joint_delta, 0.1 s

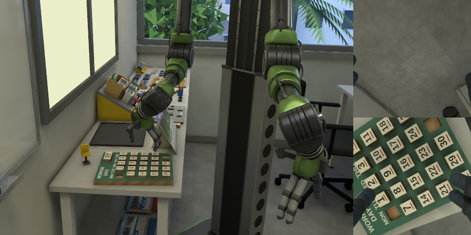R joints -34 4 76 -43 -101 -87, 388 -106 144, -22 -20 -96, -43 90 -9, 89, tips 0 -54 145, 12 53 147, -12 53 147. L joints 41 32 53 -28 -115 -46, 442 594 234, 0 0 -100, -100 0 0, 126, tips 0 75 145, 12 -74 147, -12 -74 147. Torso joints 840. Base. Camera 1198 956 720, -64 -69 -33, -74 67 3

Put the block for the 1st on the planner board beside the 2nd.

R409447607412504257501t500500500i500500500m500500500 B500500500
